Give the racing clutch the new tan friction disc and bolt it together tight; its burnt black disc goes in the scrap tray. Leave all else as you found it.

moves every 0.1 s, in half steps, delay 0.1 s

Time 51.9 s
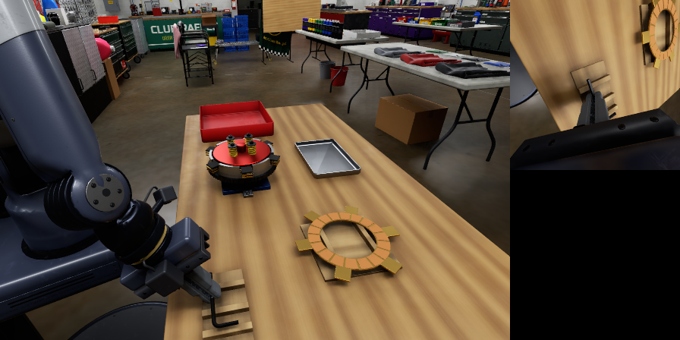C531 R483600318549587509585450516004e432470333

R500506500497502500507
hold
hold
hold
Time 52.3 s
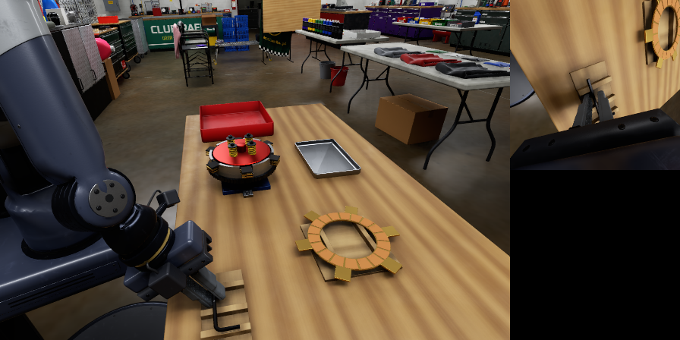C531 R483601318549587508585450516014e434471331

hold
hold
hold
R492478500497492497500
R486450497489482494500
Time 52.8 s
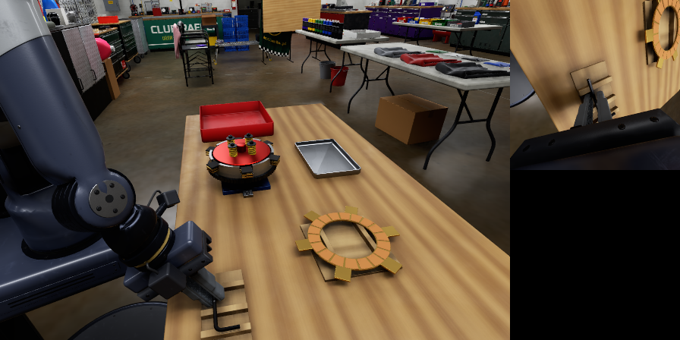C531 R483601318549587508585450516011e434471331

R489422497470460488500
R497406503455436481500
R500400514443420481500
R503408528442418482489
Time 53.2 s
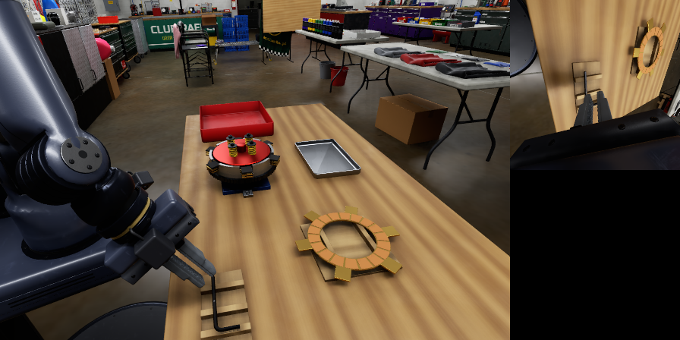C531 R481586318555583506570450551011e418464344

R507426549445414485500
R509448568449410492500
R511468583453404496500
R511488586460404500500
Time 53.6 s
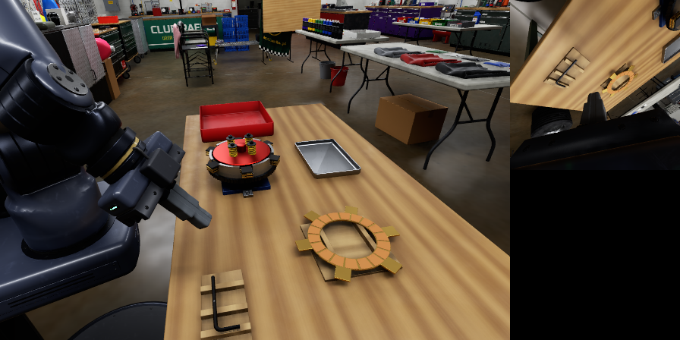C531 R482570328559580510514478597000e401463360

R512496588463402500500
R512500588466402500500
R511500589467400499500
R509502585469400497500
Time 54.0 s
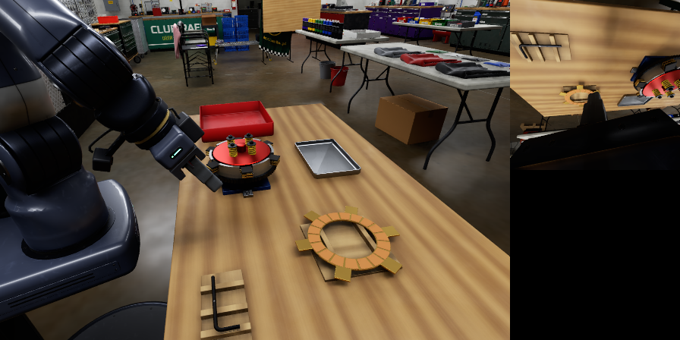C531 R484568347546585526443506582000e399463359

R511502583470400496500
R512500585470400496500
R509500585472398495500
R508502586475398495500
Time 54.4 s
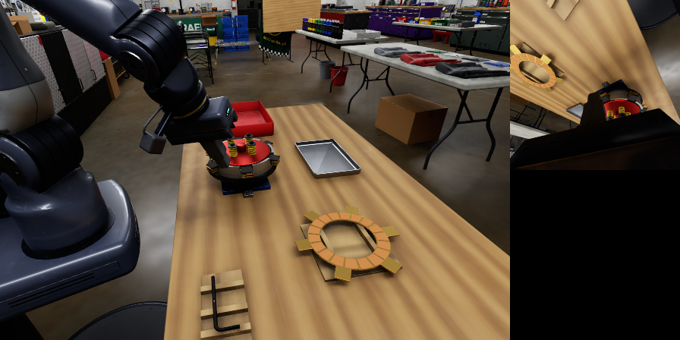C531 R486568365526591531404521517000e404463356

R509502585476402493500
R511500583476400493500
R511500586476400493500
R511502586476400493500
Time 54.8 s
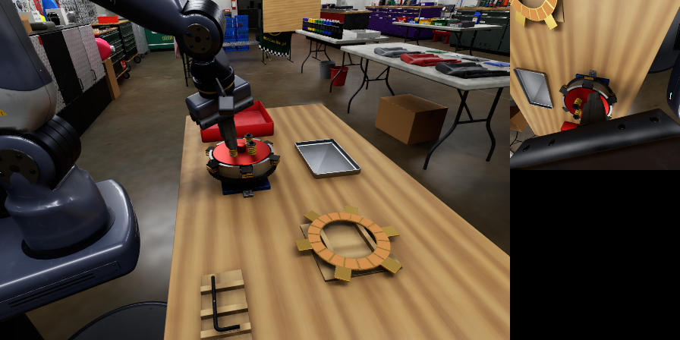C531 R487568384507597525423521440000e415463357

R509500588476400493500
R506502585476404493500
R506512568480422494500
R505520547486446497500
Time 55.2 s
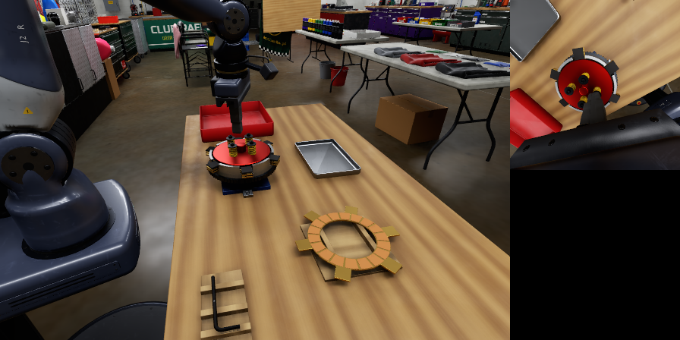C531 R489568403500600507488507401000e426465365

R502516524493470499500
R501508510497486500500
hold
hold
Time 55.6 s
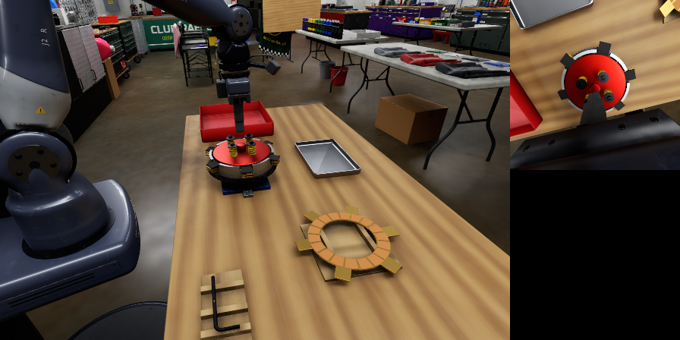C531 R490572410500600500516500401000e430467371

hold
hold
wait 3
R499498496
hold
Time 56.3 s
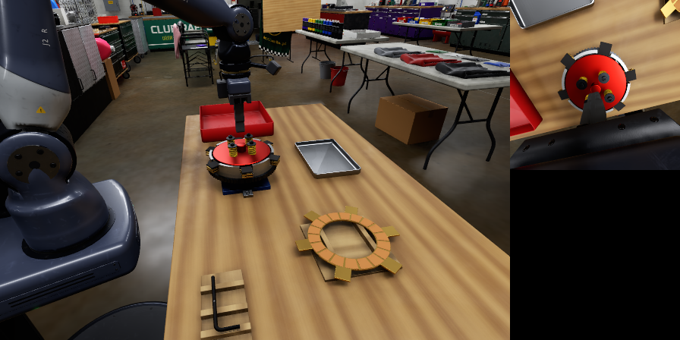C531 R490572410500600500516500401000e431468371

R499500499
hold
hold
R500526497
R499550501
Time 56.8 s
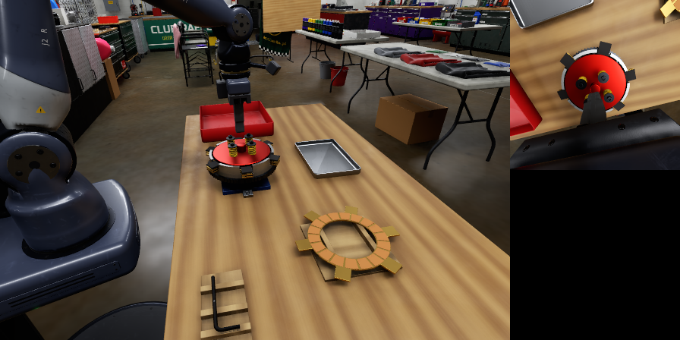C531 R490572410500600500516500401000e430467371

R489540520
R480518537
R482504538
R479502533
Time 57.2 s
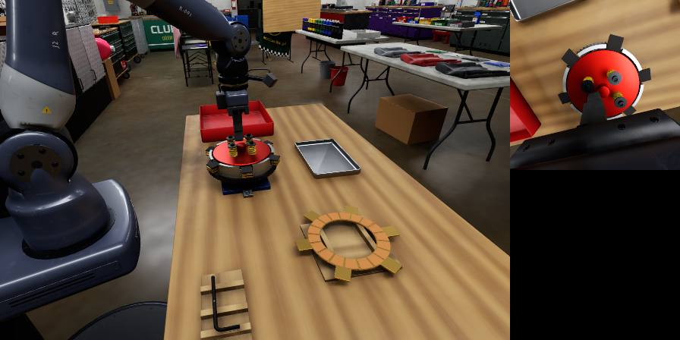C531 R489579415501600500516500401000e434469375

R469502517
R460502503
R457502489
R466502480
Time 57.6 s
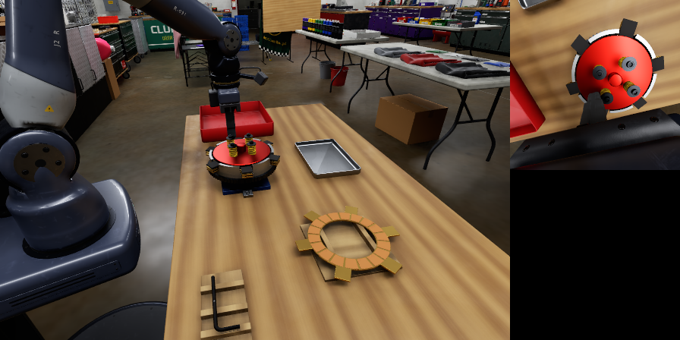C531 R483579419501600500517500401000e432469376

R479502473
R491502460
R505504455
R517504460
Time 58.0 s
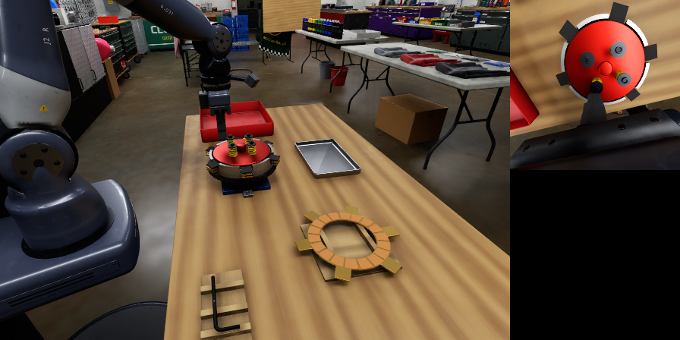C531 R478579414499600500517501401000e428467373

R531502477
R538500493
R545500505
R540500517
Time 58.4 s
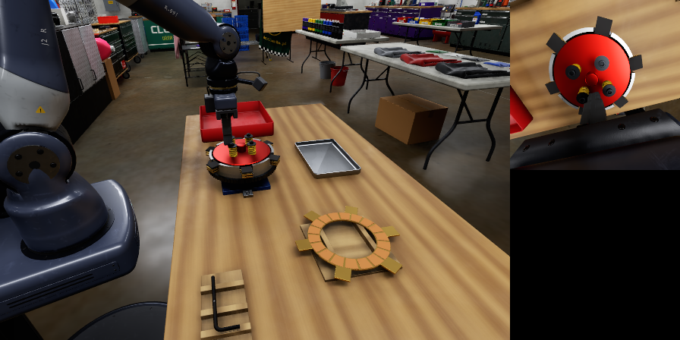C531 R484579409499600499516500401000e430467372

R521500527
R507502538
R492502542
R480502534
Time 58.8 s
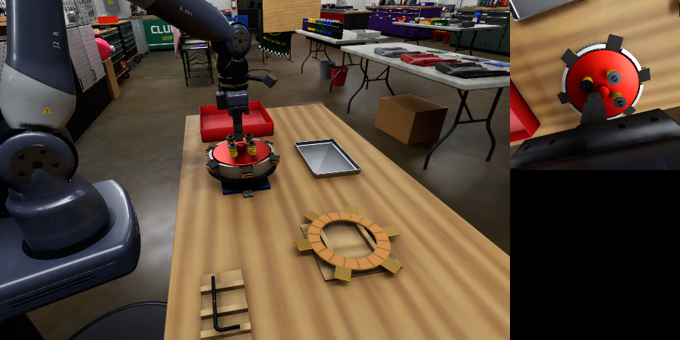C531 R489579415501600499516499401000e434469375

R470502516
R462500502
R457500489
R466500483
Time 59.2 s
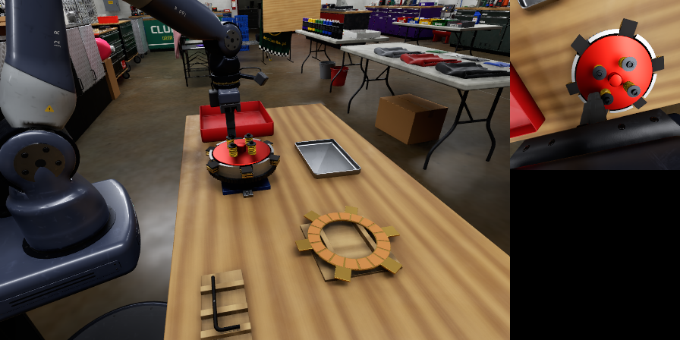C531 R483579419501600500517500401000e432469376

R480500472
R493502462
R504502453
R514502457
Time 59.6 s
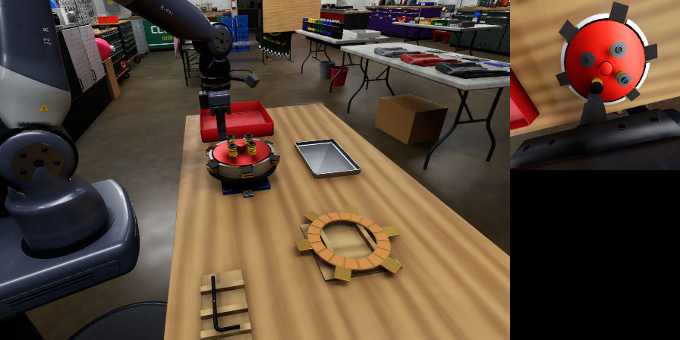C531 R478579414499600501517501401000e428467373

R528500474
R540500488
R551500500
R547502501
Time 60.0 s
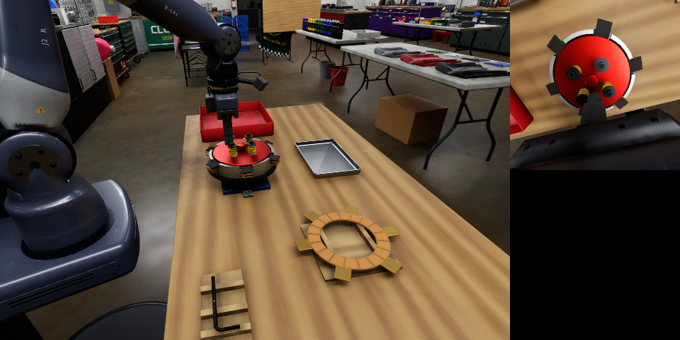C531 R484580409499600500516500401000e430467372

R531500497
R514498497
hold
hold
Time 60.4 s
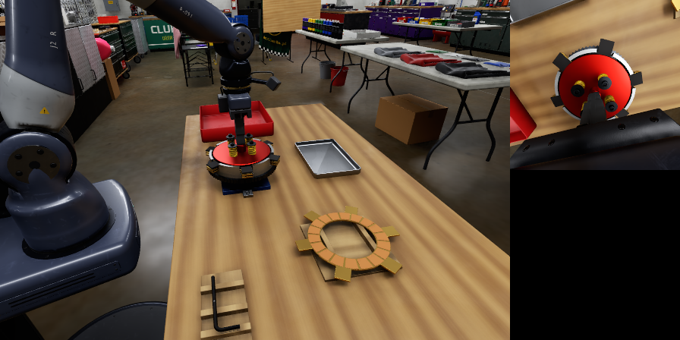C531 R490580409500600500516500401000e434469373

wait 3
R521500510
R541500518
R543500517
R535500518
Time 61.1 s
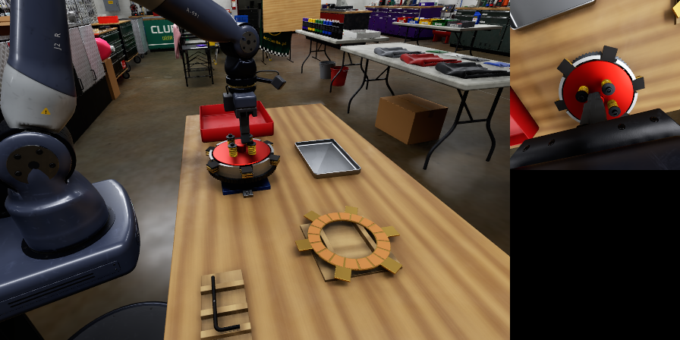C531 R494580411499600499516499401000e437470375

R521500527
R506500537
R490500541
R480500534
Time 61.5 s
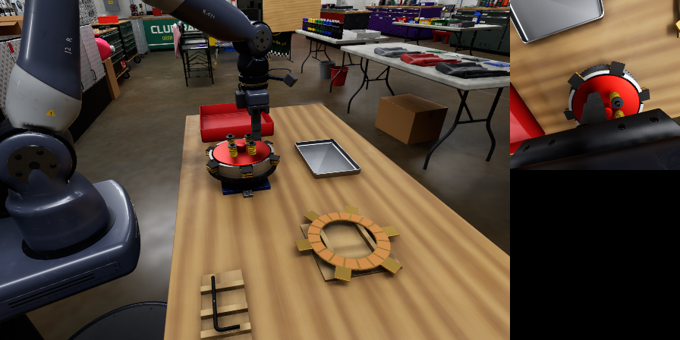C531 R500579415500600499516499401000e441473378

R469502517
R460502503
R456502490
R465502482
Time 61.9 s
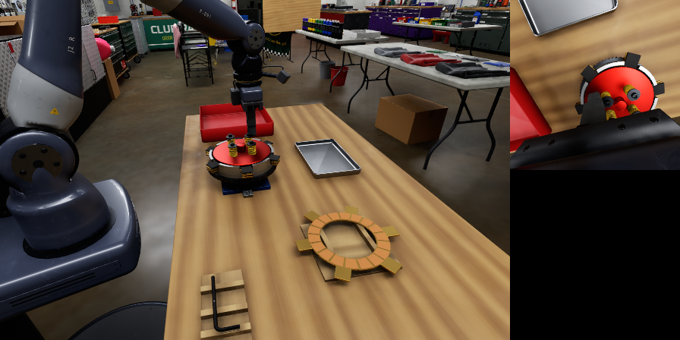C531 R496579421501600500517500401000e439472380

R477502472
R490502459
R504502453
R518504462
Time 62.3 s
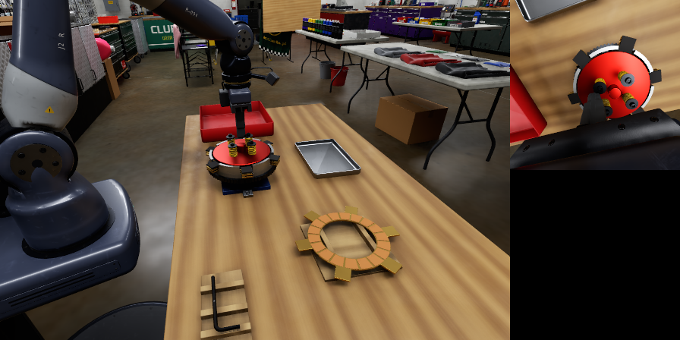C531 R490579417500600501517501401000e435470377

R530502479
R538502493
R544502507
R535502515
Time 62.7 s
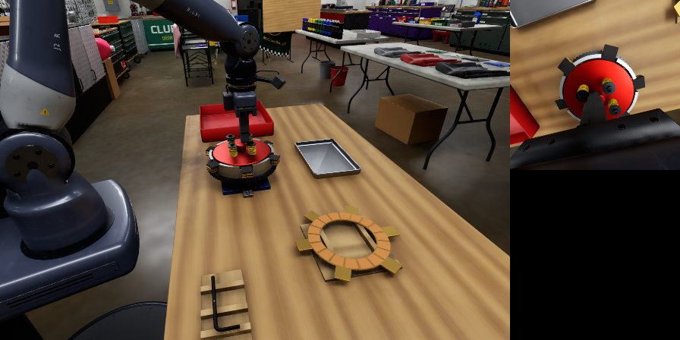C531 R494579411499600500516500401000e438471375

R520502525
R506502537
R490502541
R480502534
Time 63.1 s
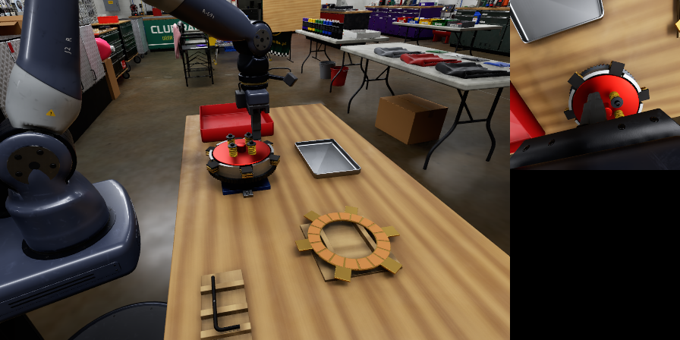C531 R500579415500600499516499401000e441473378

R469502517
R460502503
R453502490
R460502483
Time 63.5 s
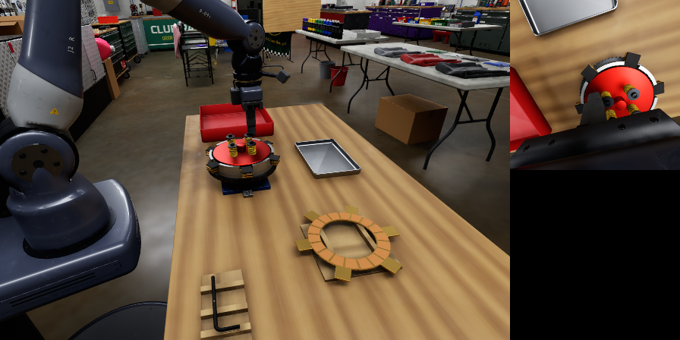C531 R496579421501600500517500401000e439472380

R476502473
R490502459
R501502448
R501502448
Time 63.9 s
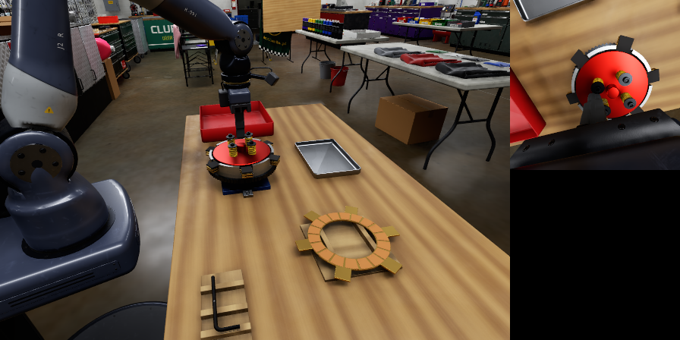C531 R490579416500600500517500401000e435470376

R498502465
hold
hold
hold
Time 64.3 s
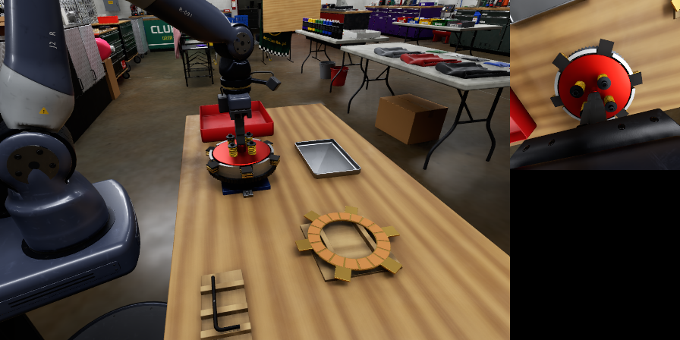C531 R490580409500600500516500401000e434469373

R511498477
R519498457
R518500456
R520500463
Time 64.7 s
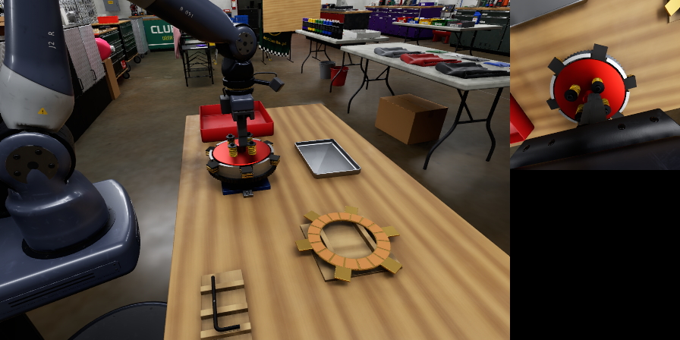C531 R492580405499600500516500401000e435469372

R530500479
R538500495
R542500508
R535500515
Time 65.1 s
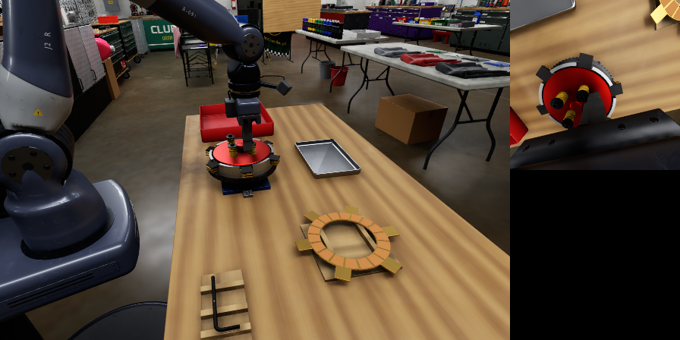C531 R496580399499600500516500401000e437469370

R520500525
R506500537
R492502542
R480502537
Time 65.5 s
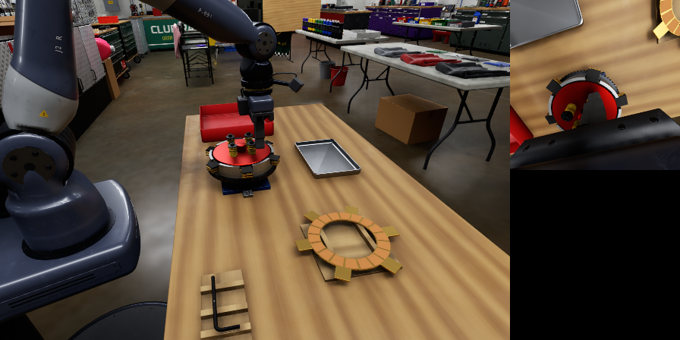C531 R502579403500600499516499401000e441471373

R469502520
R460502506
R455502492
R462502482
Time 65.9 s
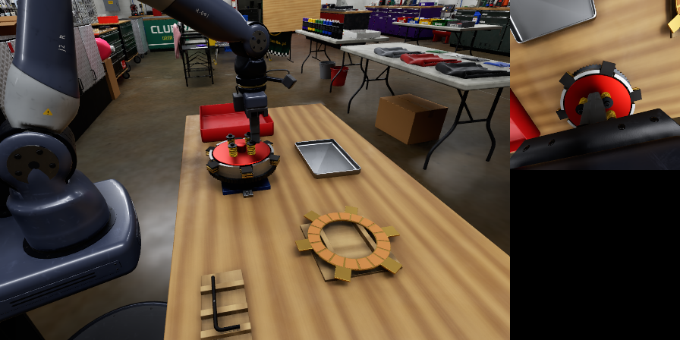C531 R498579410501600500517500401000e438471374

R477502472
R491502460
R505504455
R518504462
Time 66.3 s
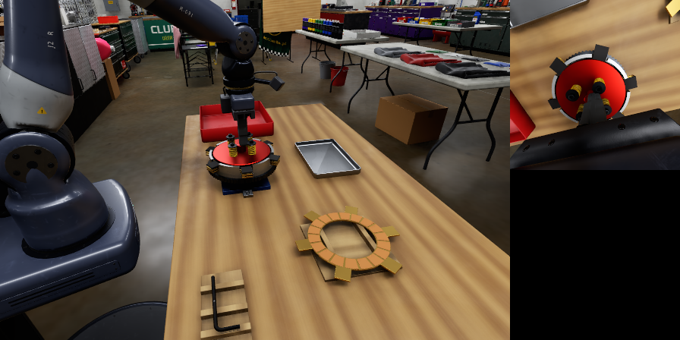C531 R492579405499600501517501401000e434469372

R530502479
R538500495
R541500510
R533500515
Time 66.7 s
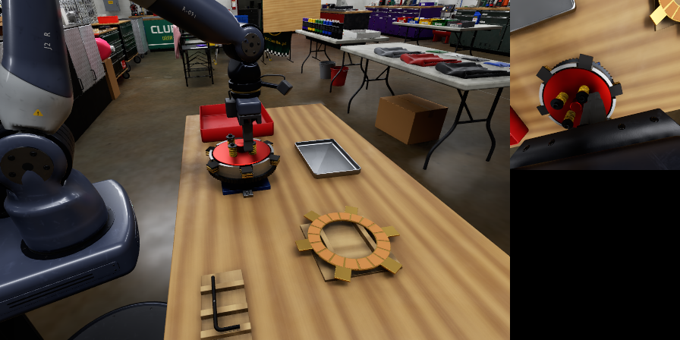C531 R496579399499600500516500401000e437469370

R520500525
R506500537
R493502544
R483502540
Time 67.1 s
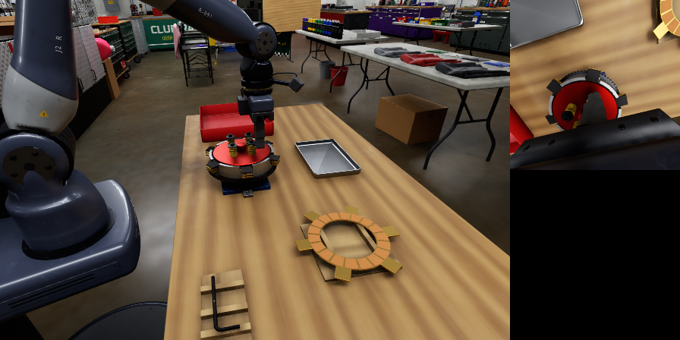C531 R502579403500600499516499401000e441471373

R470500524
R459500507
R446502498
R449502498
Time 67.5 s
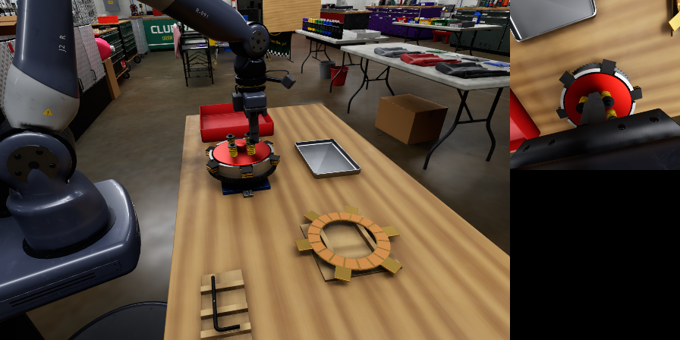C531 R497579410500600500517500401000e438471375

R466500500
hold
hold
hold
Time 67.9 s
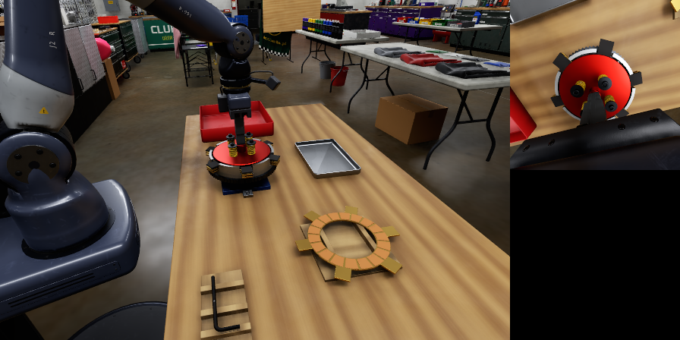C531 R490580409500600500516500401000e434469373

R479500487
R459500479
R456498482
R462498479
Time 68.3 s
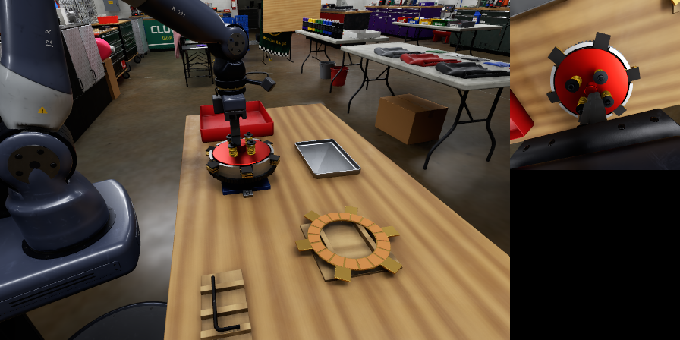C531 R486580408500600500516500401000e431468371

R479500470
R494500460
R508500458
R518500465
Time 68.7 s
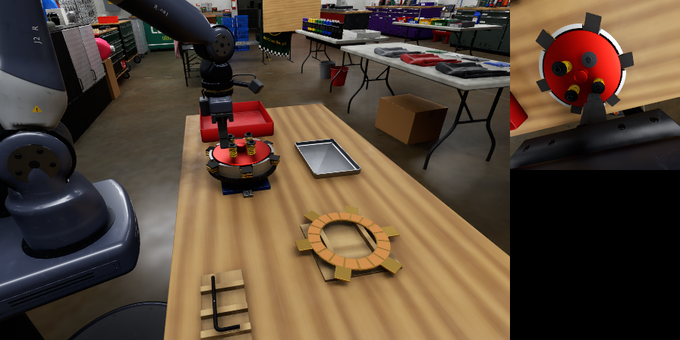C531 R480580403499600501517501401000e427466368

R530500479
R540500494
R544500507
R537500517
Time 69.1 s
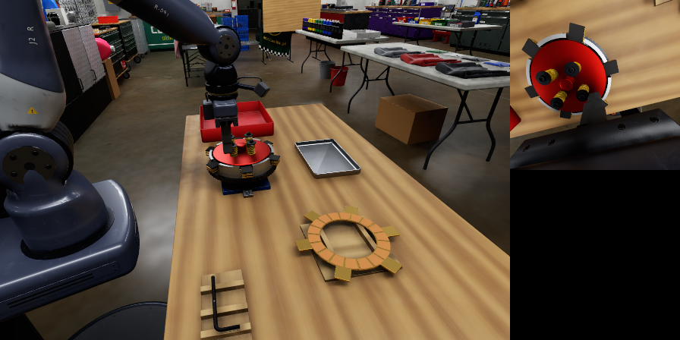C531 R484579397499600500516500401000e428466367

R521500527
R510502538
R495502545
R480502537
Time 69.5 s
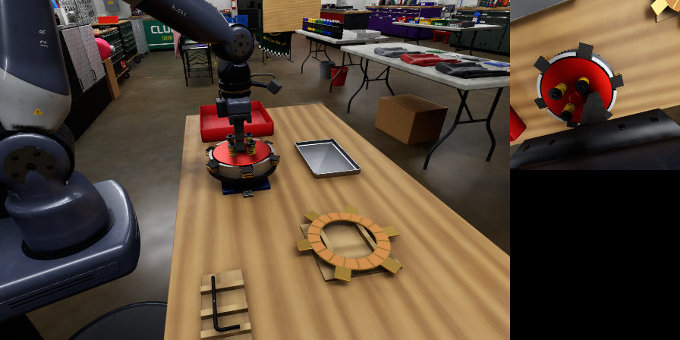C531 R491579401500600499516499401000e433468370

R470502519
R462502502
R456502490
R465502482
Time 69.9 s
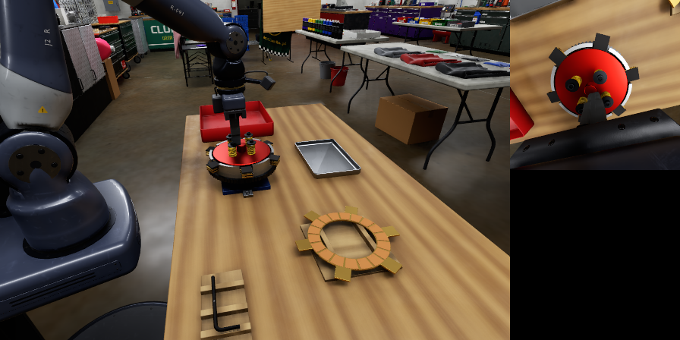C531 R486579408501600500517500401000e430467371

R480504472
R493504462
R507504456
R518504465
